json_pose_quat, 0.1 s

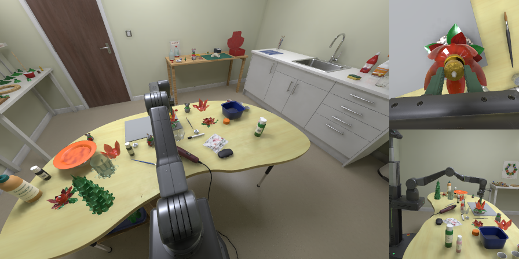R 824 2 125, 0 0 -100, -12 -99 0, 36. Base. Camera -84 -17 738, 73 -15 -66, -20 -98 0
{"arm": {"position": [0.824, 0.002, 0.125], "rotation": [0.000, 0.998, -0.059, 0.001], "gripper": 0.036}, "base": [0.000, 0.000, 0.000]}

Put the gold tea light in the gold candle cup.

{"arm": {"position": [0.825, 0.002, 0.123], "gripper": 0.034}}
